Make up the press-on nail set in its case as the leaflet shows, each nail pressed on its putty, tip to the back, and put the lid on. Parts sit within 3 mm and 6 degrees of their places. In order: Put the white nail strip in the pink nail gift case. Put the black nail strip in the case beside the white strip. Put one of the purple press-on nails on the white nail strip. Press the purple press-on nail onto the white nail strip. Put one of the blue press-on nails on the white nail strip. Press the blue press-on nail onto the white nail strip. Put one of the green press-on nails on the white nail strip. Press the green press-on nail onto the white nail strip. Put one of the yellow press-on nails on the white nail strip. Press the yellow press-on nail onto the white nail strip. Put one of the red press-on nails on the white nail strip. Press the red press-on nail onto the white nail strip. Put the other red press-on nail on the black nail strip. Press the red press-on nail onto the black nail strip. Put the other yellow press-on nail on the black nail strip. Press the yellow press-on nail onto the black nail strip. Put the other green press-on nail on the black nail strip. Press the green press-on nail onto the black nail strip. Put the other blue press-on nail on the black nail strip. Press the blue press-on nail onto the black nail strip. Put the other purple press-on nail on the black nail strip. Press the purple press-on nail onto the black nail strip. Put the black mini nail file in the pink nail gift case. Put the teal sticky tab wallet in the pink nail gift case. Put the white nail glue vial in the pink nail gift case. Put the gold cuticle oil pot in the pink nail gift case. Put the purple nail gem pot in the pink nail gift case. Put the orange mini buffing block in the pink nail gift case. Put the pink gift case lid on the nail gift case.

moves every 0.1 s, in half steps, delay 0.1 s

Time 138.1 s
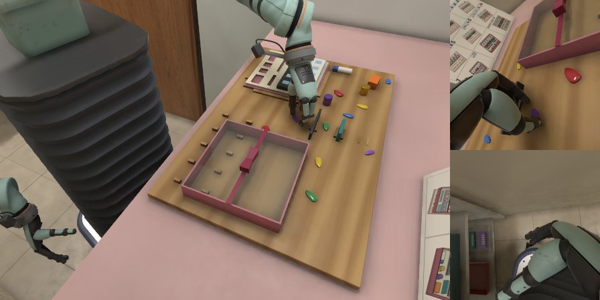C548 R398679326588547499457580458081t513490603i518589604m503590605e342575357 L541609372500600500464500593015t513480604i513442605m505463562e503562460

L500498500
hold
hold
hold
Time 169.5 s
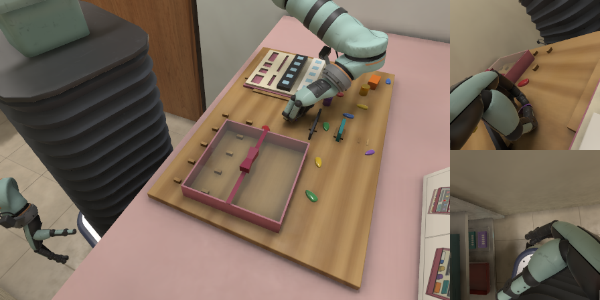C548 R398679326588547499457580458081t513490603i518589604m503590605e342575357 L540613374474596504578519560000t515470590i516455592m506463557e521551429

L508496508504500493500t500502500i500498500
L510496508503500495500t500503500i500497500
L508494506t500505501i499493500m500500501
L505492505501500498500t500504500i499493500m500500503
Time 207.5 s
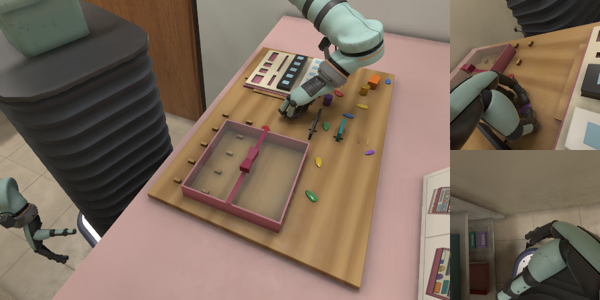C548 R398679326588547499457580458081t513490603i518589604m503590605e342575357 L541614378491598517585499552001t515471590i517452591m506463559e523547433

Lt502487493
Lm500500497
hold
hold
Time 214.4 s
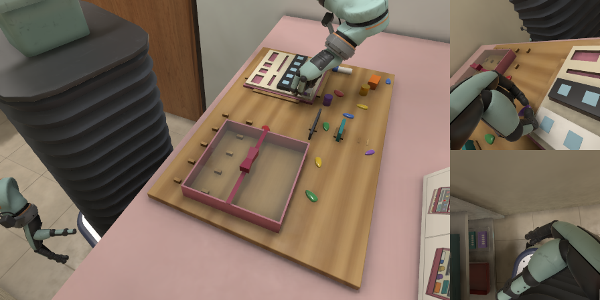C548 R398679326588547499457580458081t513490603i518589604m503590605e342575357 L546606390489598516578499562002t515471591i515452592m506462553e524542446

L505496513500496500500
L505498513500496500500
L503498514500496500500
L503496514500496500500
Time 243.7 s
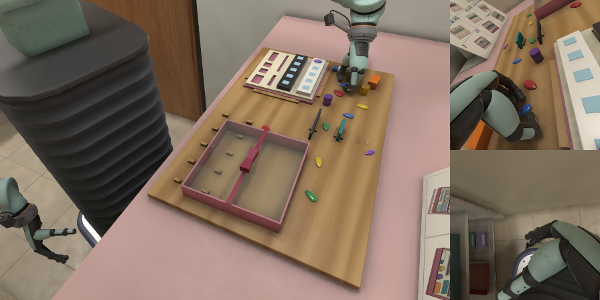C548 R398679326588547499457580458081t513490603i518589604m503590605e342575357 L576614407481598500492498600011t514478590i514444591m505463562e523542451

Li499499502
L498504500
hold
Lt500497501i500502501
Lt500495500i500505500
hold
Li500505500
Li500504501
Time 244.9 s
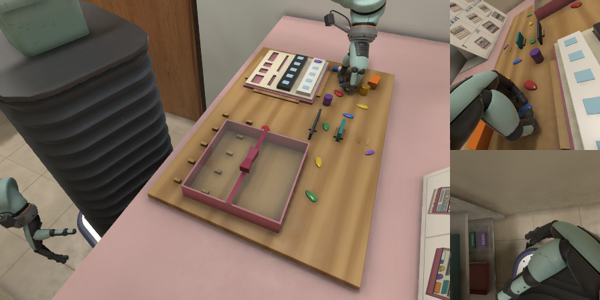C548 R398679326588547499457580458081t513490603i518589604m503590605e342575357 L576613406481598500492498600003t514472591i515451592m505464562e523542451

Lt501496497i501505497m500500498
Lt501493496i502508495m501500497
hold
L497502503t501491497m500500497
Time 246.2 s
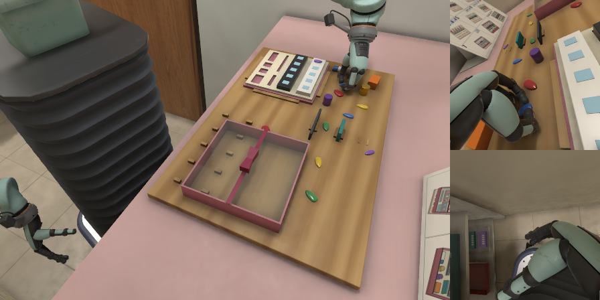C548 R398679326588547499457580458081t513490603i518589604m503590605e342575357 L576614406481598500492498600002t514472590i517451591m505463554e523542451

L498496500
L498494500
L498492500
L498492500t502494497i500506497
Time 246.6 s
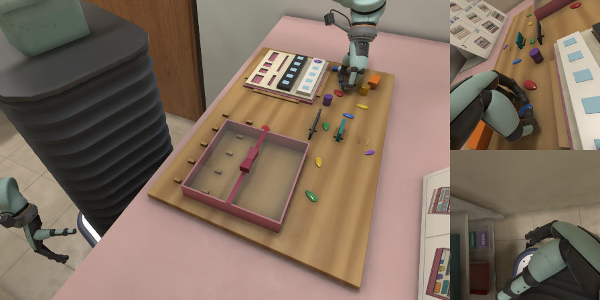C548 R398679326588547499457580458081t513490603i518589604m503590605e342575357 L576613407481598500492498600003t514472590i517452591m505462553e523542452

Lt501497498i499503498
hold
hold
L498492499i500503499
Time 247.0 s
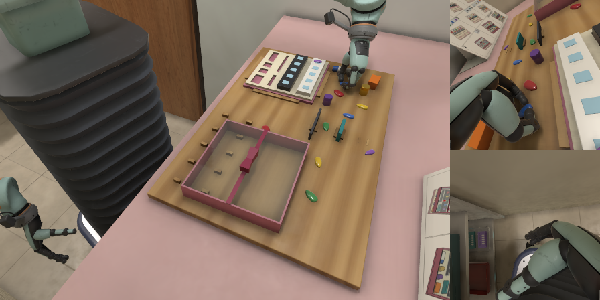C548 R398679326588547499457580458081t513490603i518589604m503590605e342575357 L576613407481598500492498600003t515473590i515452591m505462553e523542452

L498488499t501495498i501504499
L498486500
L498486500
L498484499
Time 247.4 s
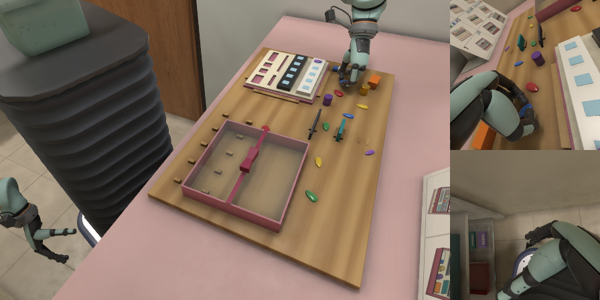C548 R398679326588547499457580458081t513490603i518589604m503590605e342575357 L576611407481598501492498600003t516472590i516451592m505462553e523541453

L498482499500502500500
L496482501
L494484501500504500500
L493486504
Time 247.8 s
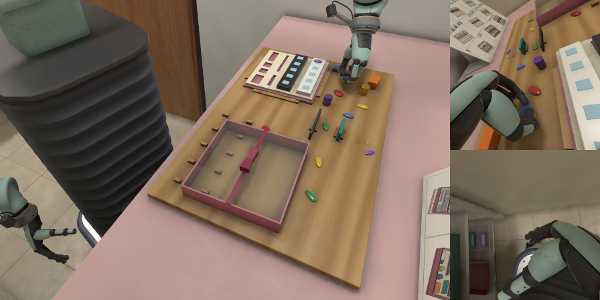C548 R398679326588547499457580458081t513490603i518589604m503590605e342575357 L576608407481598501494498600003t516472590i516451592m505462553e523539455

L493488504500504502500
L493490504500506502500
L493490504500506500500
L491492504502506500500
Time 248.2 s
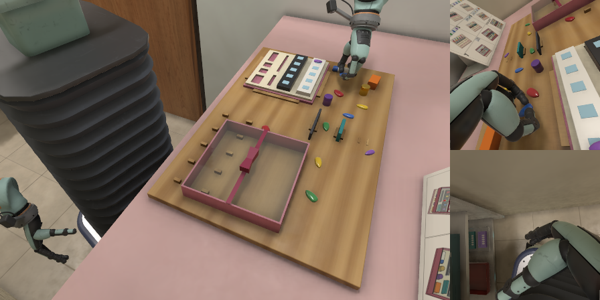C548 R398679326588547499457580458081t513490603i518589604m503590605e342575357 L574606408480598502498498600003t516472590i516451592m505462553e523538457

L491494504502506500500
L490496502500506500500
L490496502500508500500
L491496504502508500500
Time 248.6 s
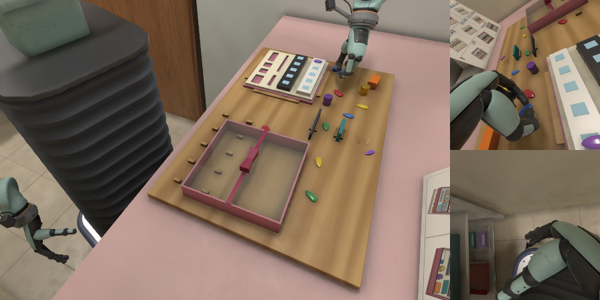C548 R398679326588547499457580458081t513490603i518589604m503590605e342575357 L573606409481598504503497600003t516472590i516451592m505462553e522538458

L491496504502506500500
L491498504500506500500
L489496505500508500500
L489496507502508500500
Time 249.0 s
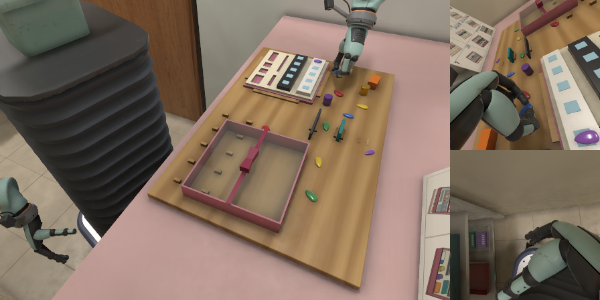C548 R398679326588547499457580458081t513490603i518589604m503590605e342575357 L571606410481598505508496600003t516472590i516451592m505462553e522538458

L491496506502508500500
L491496504500508500500
L489496505500506500500
L489496507502506500500t499496499i500505497e501492506
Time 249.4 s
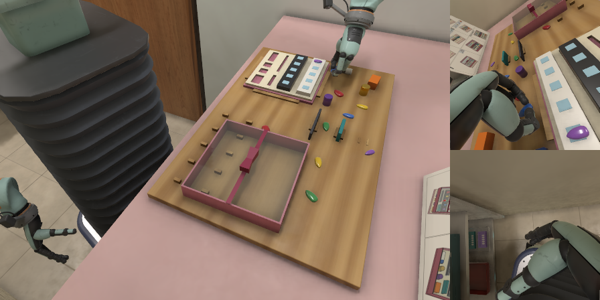C548 R398679326588547499457580458081t513490603i518589604m503590605e342575357 L569606412482598507514496599003t516472590i516451592m505462553e522537460

L489496505502508500500e503492503
L489496505500508502500
L489498505500508502500
L489496505502508500500
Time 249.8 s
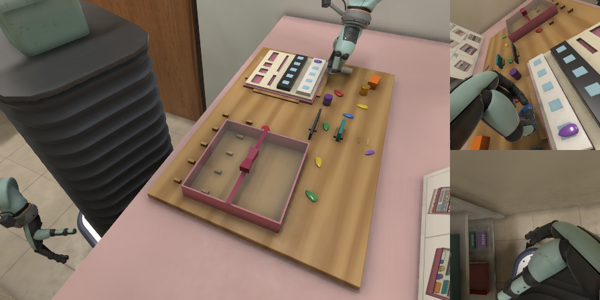C548 R398679326588547499457580458081t513490603i518589604m503590605e342575357 L567606413482598509520495598003t514473591i515452592m505462553e522536460

L487496507502510500500
L487496507502510500500
L489496505502508500500
L489496507500508500500
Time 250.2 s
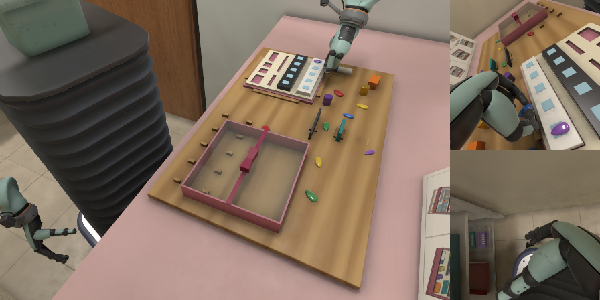C548 R398679326588547499457580458081t513490603i518589604m503590605e342575357 L565606415483598511527494596003t514473591i515452592m505462553e522536462

L487498507500510500500
L487498505502510500500
L489496505502508500500
L489496505500508500500
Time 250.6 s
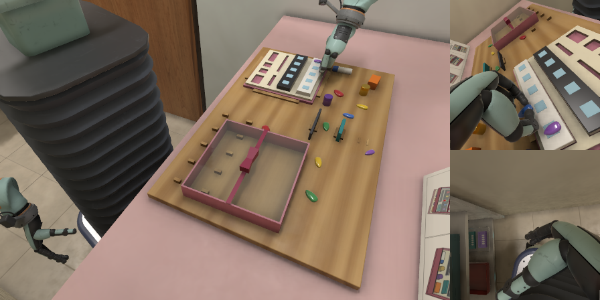C548 R398679326588547499457580458081t513490603i518589604m503590605e342575357 L563606416484598513533493594003t514473591i515452591m505462553e521536463

L487496507500508500500
L487496507502508500500
L489496507502508500500
L489496505502508500500t501495497i501504498
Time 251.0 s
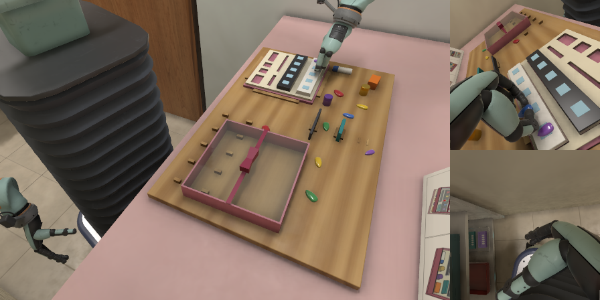C548 R398679326588547499457580458081t513490603i518589604m503590605e342575357 L560606418485598515539492592003t514473591i515452591m505462553e521535464

L489496505500508500500
L491496504500508500500
L492496502
hold
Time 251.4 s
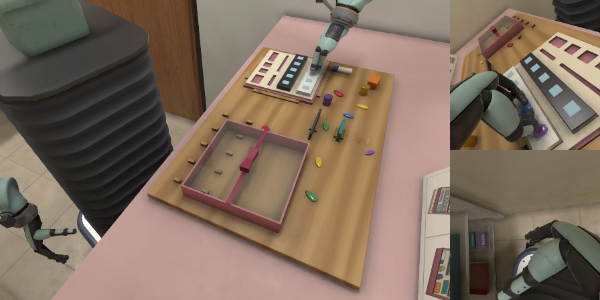C548 R398679326588547499457580458081t513490603i518589604m503590605e342575357 L559606419486598516543492590003t515473591i516452592m505462553e520535465

L498496500500502500500
hold
hold
L497500497
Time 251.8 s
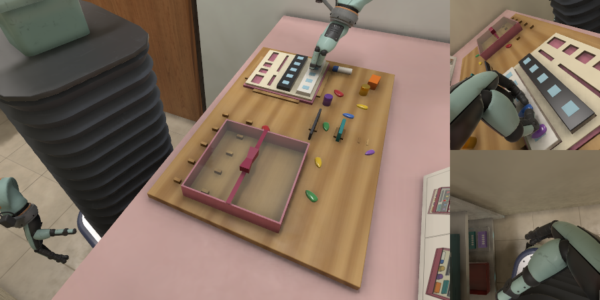C548 R398679326588547499457580458081t513490603i518589604m503590605e342575357 L559606419486598516544492590003t515473591i516452592m505462553e520535465

L497502495
L497502497
L498502499
hold
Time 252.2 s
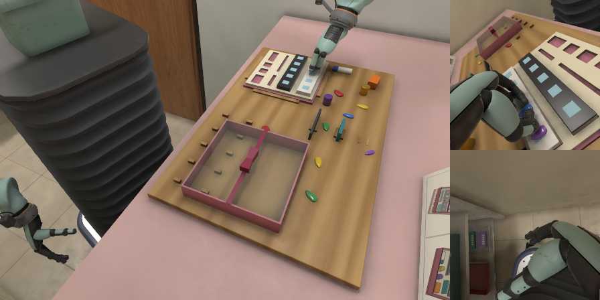C548 R398679326588547499457580458081t513490603i518589604m503590605e342575357 L559607418486598516544492590003t515473591i516452592m505462553e520535465

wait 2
Lt500497499i500502499
Lt500500501i500501500
Lt500501500i500499500
Lt500502500i500498500
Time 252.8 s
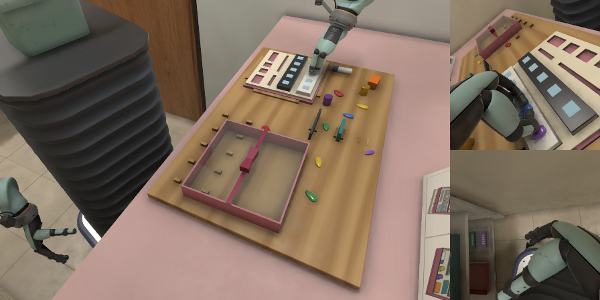C548 R398679326588547499457580458081t513490603i518589604m503590605e342575357 L559607419486598516544492590003t515473591i515452592m505462553e520536465

Lt500503500i500497500
Lt500504500i499494500m500501504
Lt500502500m500501506
Li499496500m500501506
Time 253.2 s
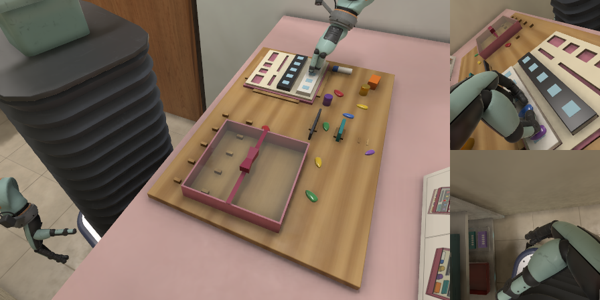C548 R398679326588547499457580458081t513490603i518589604m503590605e342575357 L559607419486598516544492590009t515476591i515447592m505463555e520536465

Lm500500505
hold
Lm500500502
hold
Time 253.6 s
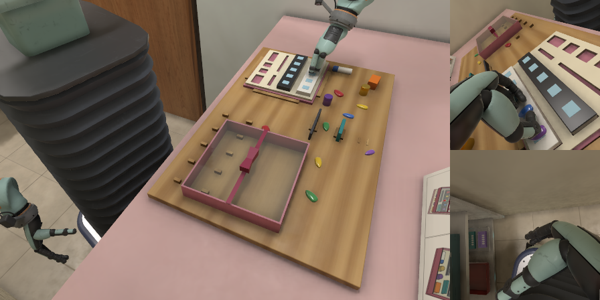C548 R398679326588547499457580458081t513490603i518589604m503590605e342575357 L559607419486598516544492590010t515477591i514445592m505464561e520536465

L498490500
L498480499
L499476496
L502478491496500501500m500500501
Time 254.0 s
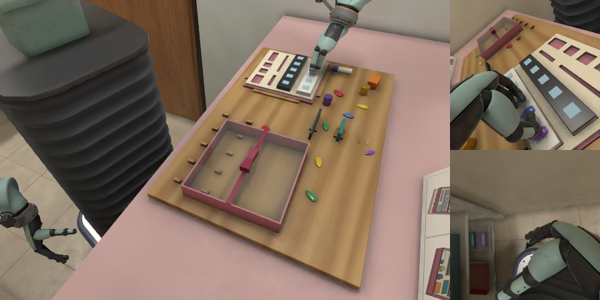C548 R398679326588547499457580458081t513490603i518589604m503590605e342575357 L559605418486598516544492590010t515477591i514445592m505464562e520534466

L504484489493500504500
L505492485493500504500
L506496482491500504500
L506498482491500504500
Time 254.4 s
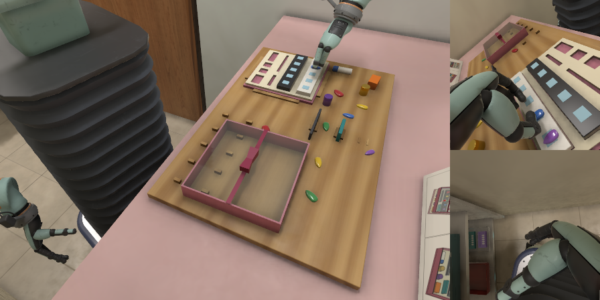C548 R398679326588547499457580458081t513490603i518589604m503590605e342575357 L560603415483598510544499590010t515477591i514445592m505464562e521535463

L505496487493500504500
hold
hold
hold
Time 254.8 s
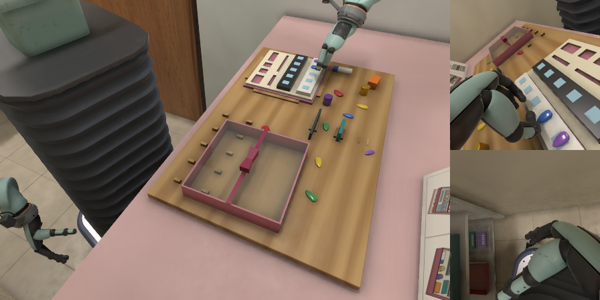C548 R398679326588547499457580458081t513490603i518589604m503590605e342575357 L561603413481598506544503590010t515477591i514445592m505464562e522536461

L492502502
L489506505501500498500
L485506506
L485508506
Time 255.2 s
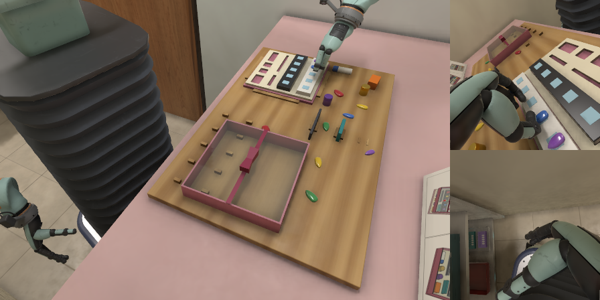C548 R398679326588547499457580458081t513490603i518589604m503590605e342575357 L559605414482598507544501590010t515477591i514445592m505464562e521537463

L490508502
L496508499
L500506498
L498508500
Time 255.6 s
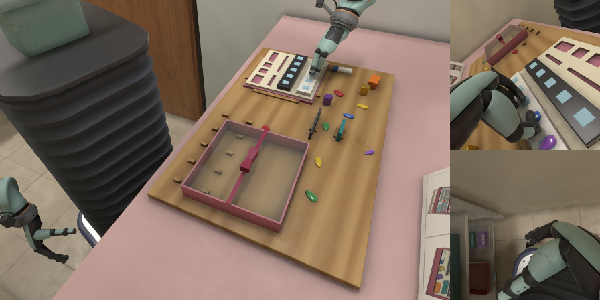C548 R398679326588547499457580458081t513490603i518589604m503590605e342575357 L558606415482598507544501590010t515476590i514445592m505464562e520538463

hold
L498506499t499500501
hold
hold
L498488499t499501502
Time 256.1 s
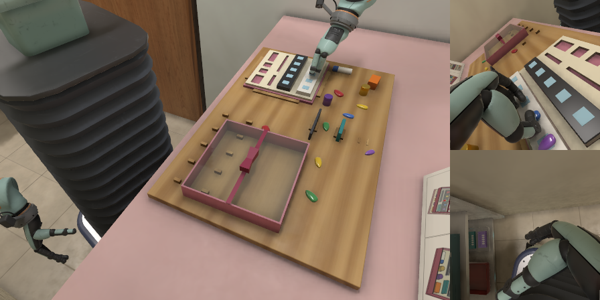C548 R398679326588547499457580458081t513490603i518589604m503590605e342575357 L558607415483598507544501590009t515476589i514445592m505464562e520538463

L498472499
L500464498
L498468499
L498480499t500499500
